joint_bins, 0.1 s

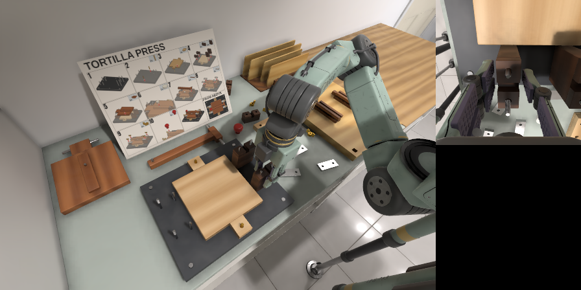R joints 31 110 -62 131 124 -96 17, 450 205 967, 0 0 -100, 100 0 0, 38. Torso joints 596. Base. Camera 283 487 1444, 51 -37 -78, -56 -83 3

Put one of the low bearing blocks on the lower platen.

128 130 132 124 132 125 127 82 128 128 128 128
